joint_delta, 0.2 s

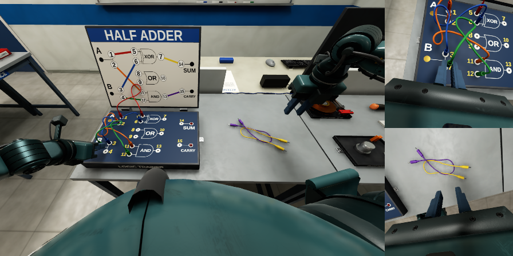R joints 101 92 -93 118 -91 92 -134, 359 -429 215, 11 -3 -99, -33 -94 -1, 30. L joints 70 74 -94 125 41 -44 50, 456 252 100, 60 -23 -77, -36 -93 0, 11. Torso joints 409. Base. Head -13 50. Camera 104 -18 533, 63 -15 -77, -23 -97 0

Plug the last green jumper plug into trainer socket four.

L494507497490503518491490 B500500500
